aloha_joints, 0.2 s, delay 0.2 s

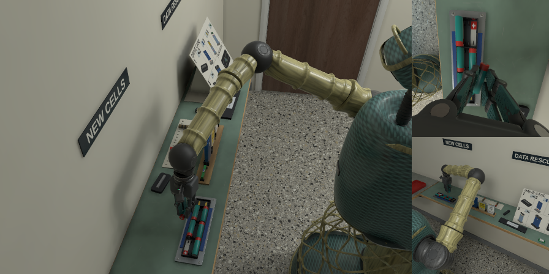R joints 117 -1 66 80 -56 -69 -5, 730 262 938, 0 8 -100, 96 -27 -2, 17. Torso joints 512. Base. Camera 512 1038 1981, 13 -73 -67, -99 -16 -2
[2.049, -0.012, 1.146, 1.393, -0.971, -1.209, -0.091, 0.16, 0.512, 0.000, 0.000, 0.000]

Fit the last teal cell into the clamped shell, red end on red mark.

[1.996, -0.151, 1.201, 1.258, -0.989, -1.236, -0.263, 0.08, 0.511, 0.000, 0.000, 0.000]
